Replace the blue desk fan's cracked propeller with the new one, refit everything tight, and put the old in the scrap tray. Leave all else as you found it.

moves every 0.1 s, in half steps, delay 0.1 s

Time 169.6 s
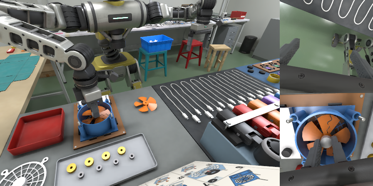C537 R459590339500600500559500419023e392510351 L580564441500600500412500453110e582530510

R498500501500382500500
R498500501500380500500
R498500501502380499500
R498500501500378500500e498500501
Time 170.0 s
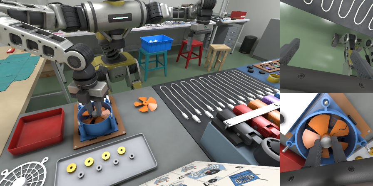C537 R459590339500600500600500491023e392511351 L580564441500600500412500453110e582530510

R498500501500378500500
R498500501501378502500
R498500501501380502500
R499500503502380499500e498500501
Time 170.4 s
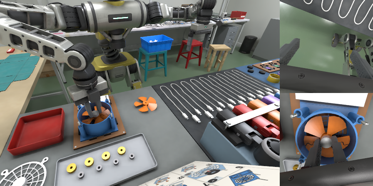C537 R459590339500600499569500572023e392511351 L580564441500600500412500453110e582530510

R499500503502378499500
R499500503501378502500
R499500503503378501500e502500499
R499500503503378501500
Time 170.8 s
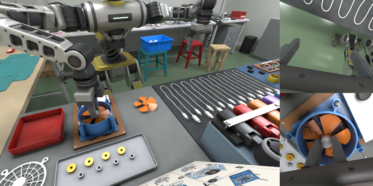C537 R459590339500600499487501599023e391512351 L580564441500600500412500453110e582530510

R499500503503378501500
R499500503503380501500
R499500503503380501500e500498500
R499500503503378501500
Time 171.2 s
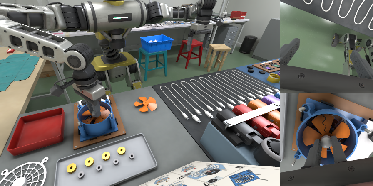C537 R459590339500600499415501552023e391513351 L580564441500600500412500453110e582530511

R499500503501378502500
R499500503501380502500e502500499
R499500503501380502500
R499500503501386502500
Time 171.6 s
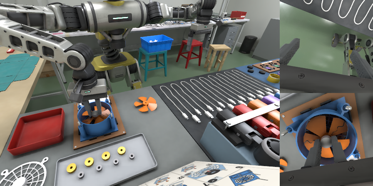C537 R459590339501600499410500456023e391513351 L580564441500600500412500453110e582530510

R498500501501428502500
R498500501501474502500
R499500503501496502500
hold
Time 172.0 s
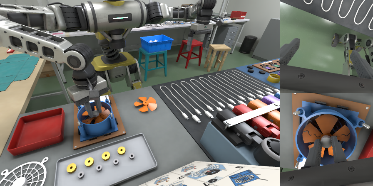C537 R459590339501600500429500430023e391514351 L580564441500600500412500453110e582530510

R499500503501502502515
R498500501501512502508
R500500500500530500500
R502500499500566500500e506490499
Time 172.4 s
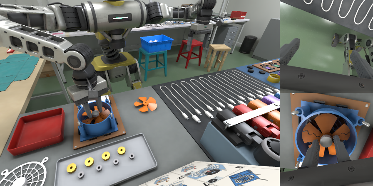C537 R459590340500600500425500434031e391514351 L580564441500600500412500453110e582530510

R500500500500600500500
R500498500498618501500
R500498500500622500500
R500500500500622500500e500498500
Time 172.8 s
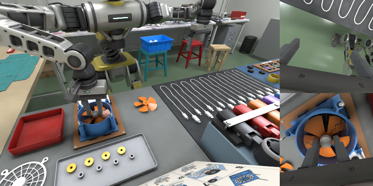C537 R459590340500600500400500501031e391513351 L580564441500600500412500453110e582530510

R500500500500622500500
R500500500498620501500
R500500500498620501500e504492500
R500500500500622500500
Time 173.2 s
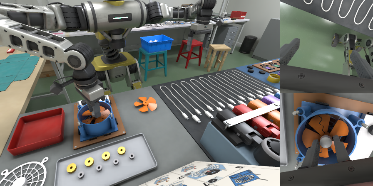C537 R459590340500600500438500579031e391513351 L580564441500600500412500453110e582530510

R502500499500622500500
R500500500500620500500
R500500500500620500500e498494501
R500500500498622501500
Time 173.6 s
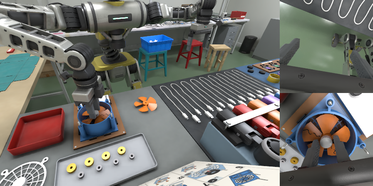C537 R459590339500600500522500597031e392512351 L580564441500600500412500453110e582530510

R500500500498622501500
R500500500500620500500e498498501
R500500500500620500500
R500500500498622501500
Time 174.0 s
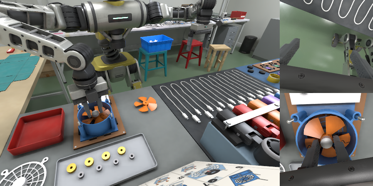C537 R459590339500600500594500533031e392511351 L580564441500600500412500453110e582530510

R500500500498622501500e504492500
R500500500500622500500
R500500500500620500500
R500500500500620500500
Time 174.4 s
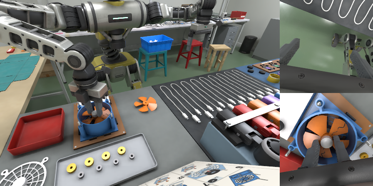C537 R459590340500600500590500457031e392510351 L580564441500600500412500453110e582530510

R500500500498614501500e500494500
R500500500500572500500
R500500500500526500500
hold
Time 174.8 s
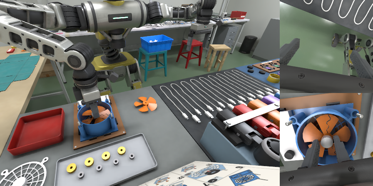C537 R459590339500600500545500411031e392510351 L580564441500600500412500453110e582530511

hold
R500500500500488500469
R500500500500470500500
R498500501500434500500
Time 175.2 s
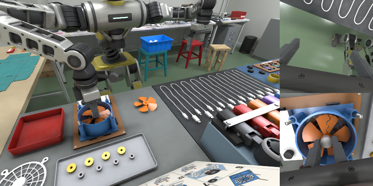C537 R459590339500600500551500414024e392510351 L580564441500600500412500453110e582530511

R498500501500400500500e498502501
R498500501501382502500
R499500503500378500500
R499500503502378499500e500500500
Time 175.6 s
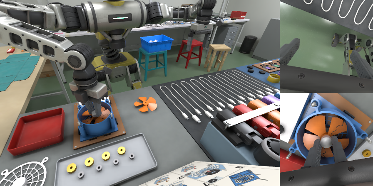C537 R459590339500600499598500480024e392511351 L580564441500600500412500453110e582530510

R499500503503380501500
R499500503501380502500
R498500501502378499500
R498500501502378499500e498502501
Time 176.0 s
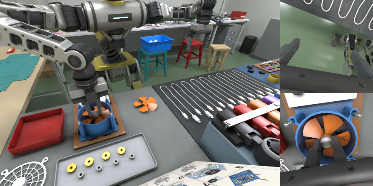C537 R459590339500600499584500555024e392511351 L580564441500600500412500453110e582530511

R499500503501380502500
R499500503501380502500
R499500503503378501500e500500500
R498500501502378499500
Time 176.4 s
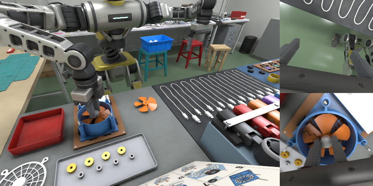C537 R459590339500600499510501600024e391512351 L580564441500600500412500453110e582530511

R499500503503378501500
R499500503501378502500e502500499
R499500503503378501500
R498500501503380501500
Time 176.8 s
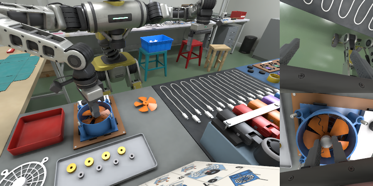C537 R459590339500600499428501570024e391512351 L580564441500600500412500453110e582530510

R499500503503380501500e502498499
R499500503501378502500
R500500500501378502500
R500500500502380499500
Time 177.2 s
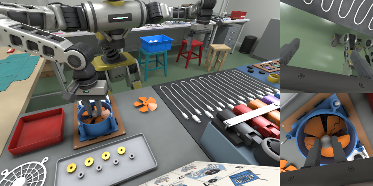C537 R459590339500600499401500488024e391512351 L580564441500600500412500453110e582530510

R498500501502388499500e498502501
R498494501500428500500
R501490502
R500492500501496502500
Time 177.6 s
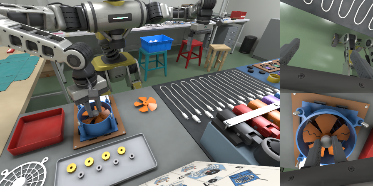C537 R459589339500600500428500430024e391513351 L580564441500600500412500453110e582530510

R500496500
hold
hold
R504472498499540498500
R512444492499582498500
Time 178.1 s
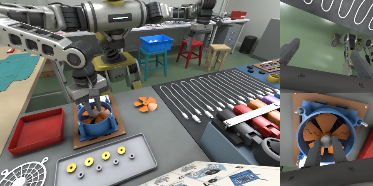C537 R459588339499600500429500430024e391513351 L580564441500600500412500453110e582530510

R542442472500600500500e540468491
R574458451501600502500e582464478
R598480436499598503500
R607500432498598501500
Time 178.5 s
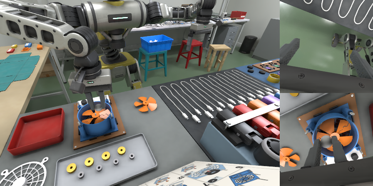C537 R467578334500600501401500489024e399507349 L580564441500600500412500453110e582530510

R606524433497600499500
R598544436497600499500
R577574448497600499500
R555596462497596499500
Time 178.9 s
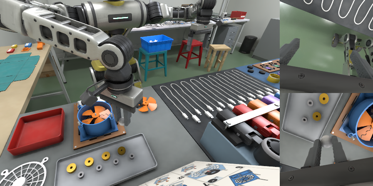C537 R492583318499600501425499566024e430513345 L580564441500600500412500453110e582530510

R528592479497580499500
R510572493497560499500e523532503
R499546498497534499500e507516501
R498528501e504510500
